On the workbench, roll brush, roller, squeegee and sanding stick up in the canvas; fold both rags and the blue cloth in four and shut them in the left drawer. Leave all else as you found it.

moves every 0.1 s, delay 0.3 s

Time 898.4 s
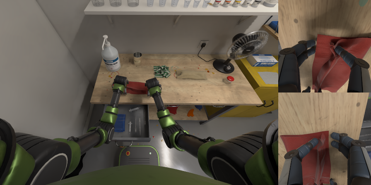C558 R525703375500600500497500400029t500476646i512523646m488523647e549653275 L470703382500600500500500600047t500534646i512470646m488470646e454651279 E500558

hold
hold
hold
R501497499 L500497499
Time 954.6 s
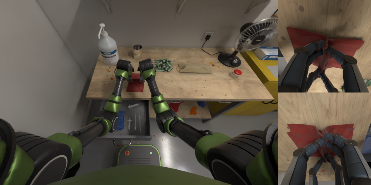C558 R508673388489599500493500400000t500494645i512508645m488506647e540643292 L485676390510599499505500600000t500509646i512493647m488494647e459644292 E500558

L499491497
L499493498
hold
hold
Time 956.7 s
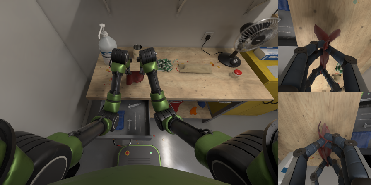C558 R507644384489599512499512401000t500494645i512508645m488506647e538641295 L483645384510599512499488599000t500509646i512493647m488494647e460644293 E500558

hold
hold
L500499499
hold
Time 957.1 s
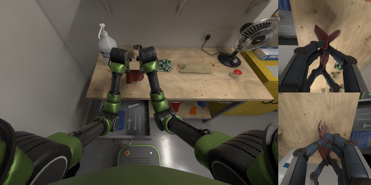C558 R506640383489598514500514401000t500494645i512508645m488506647e538641294 L483642383510598514498486599000t500509646i512493647m488494647e460644293 E500558

hold
hold
hold
hold
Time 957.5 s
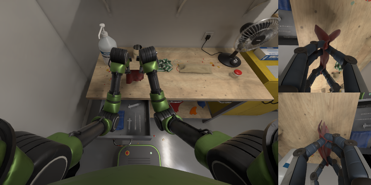C558 R506640383489598514500514401000t500494645i512508645m488506647e538641294 L483641383510598514498486599000t500509646i512493647m488494647e460644293 E500558

hold
hold
hold
hold
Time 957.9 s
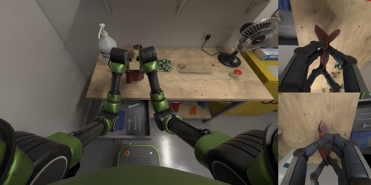C558 R506640383489598514500514401000t500494645i512508645m488506647e538641294 L483641383510598514498486599000t500509646i512493647m488494647e460644293 E500558

B496503500
B488510500
B478518500
B469525499
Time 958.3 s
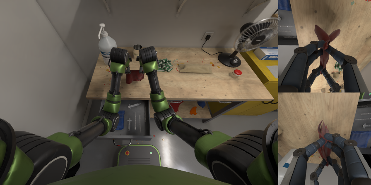C558 R506640383489598514500514401000t500494645i512508645m488506647e538641294 L483641383510598514498486599000t500509646i512493647m488494647e460644293 E500558

B462532499
B456537500
R499499499 B452539500
B451540500
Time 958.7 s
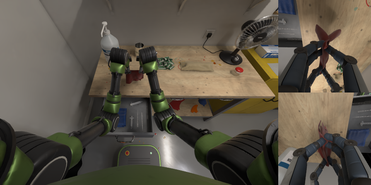C559 R506641382489598514500514401000t500494645i512508645m488506647e536641292 L482642382510599514498486599000t500509646i512493647m488494647e459644291 E500558

B453539499
B455537499
B460533500
B466528500
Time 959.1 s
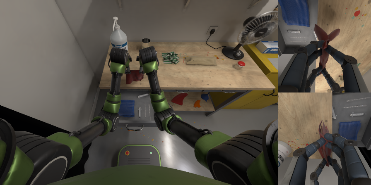C558 R506640383489598514500514401000t500494645i512508645m488506647e538641294 L483641383510598514498486599000t500509646i512493647m488494647e461644293 E500558

B474522500
B483514500
B493506500
hold
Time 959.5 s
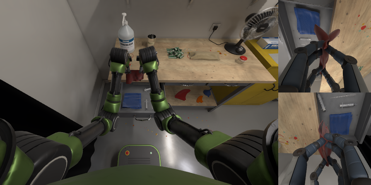C558 R507640384489598514500514401000t500494645i512508645m488506647e538641296 L484641384511598515498486599000t500509646i512493647m488494647e461644294 E500558

hold
hold
hold
hold
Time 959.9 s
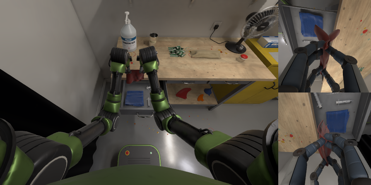C558 R507640384489598514500514401000t500494645i512508645m488506647e538641296 L484641384510598514498486599000t500509646i512493647m488494647e461644294 E500558

hold
hold
hold
hold
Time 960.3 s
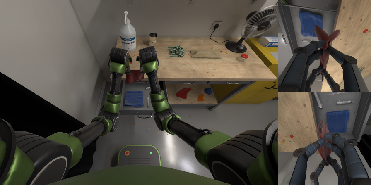C558 R506640383489598514500514401000t500494645i512508645m488506647e537641294 L483641383510598514498486599000t500509646i512493647m488494647e460644293 E500558

hold
hold
R499499492 L499499492500500500500
R499500484499500500500 L499500484499500500500
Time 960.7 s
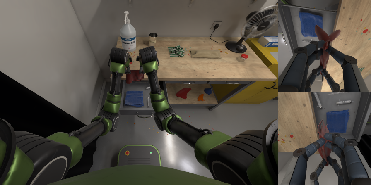C558 R506641383489598514500514401000t500494645i512508645m488506647e537641294 L483642383510598514498486599000t500509646i512493647m488494647e460644293 E500558

R498501475 L498500475
R498501469498500500500 L497501468498500500500
R497502465 L497502465
R497503463498500500500 L497504464498500500500
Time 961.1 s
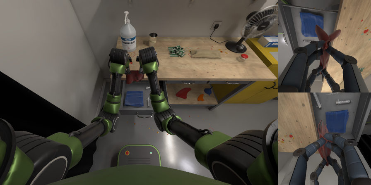C558 R506640381489598514500514401000t500494645i512508645m488506647e538642293 L483641381510598514498486599000t500509646i512493647m488494647e460644291 E500558

R498505463498500500500 L497505464498500500500
R498505464497500500500 L497506464497500500500
R498507465 L497507464
R498507465497499499500 L497507464497500500500
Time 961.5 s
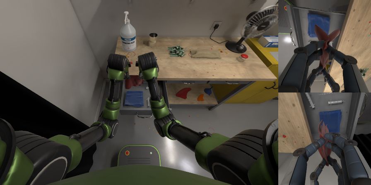C558 R505641370489599512500512401000t500494645i512508645m488506647e538646287 L482642370510599512498488599000t500509646i512493647m488494647e459648285 E500558

R498508465 L498508464
R498508465498500500500 L498508465497500500500
R499510464498500500500 L498509465
R499510465497500500500 L499510465498499500500
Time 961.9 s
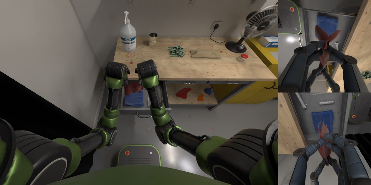C558 R504644358489599509500509400000t500494645i512508645m488506647e539650279 L481645357510599510498491600000t500509646i512493647m488494647e457652276 E500558

R499511465 L499511465498499500500
R500511466497500500500 L499511465497500500500
R500511465497500500500 L499511466497500500500
R500511466497500500500 L500511466497500500500
